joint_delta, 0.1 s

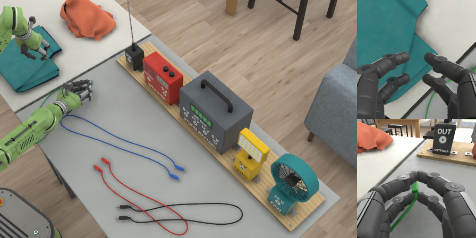R joints -7 -38 79 33 84 0 6, 640 -130 51, 96 12 -26, 12 -99 0, 0, tips 18 -4 147, 18 6 148, -18 7 147, -18 -9 146. L joints -16 27 18 78 111 145 -112, 620 92 122, 24 11 -96, 43 -90 0, 20, tips 18 18 147, 18 -18 146, -18 -18 146, -18 18 146. Torso joints 643. Base. Camera -5 -1033 1331, 47 33 -82, 57 -82 0

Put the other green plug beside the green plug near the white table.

R502504492504500498500500t500522487i500466477m500467479r500531481 Lt500500499i500500500m500500500r500500500
